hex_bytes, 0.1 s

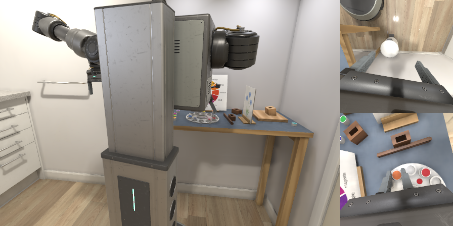R 287 297 1083, 48 88 -6, -12 0 -99, 25. L -446 196 1095, 0 100 0, -95 0 32, 110. Base. Camera 1170, 0 28 96, 100 0 0

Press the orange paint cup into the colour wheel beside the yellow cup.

800800800800800800DF7800800800800800800000800800800
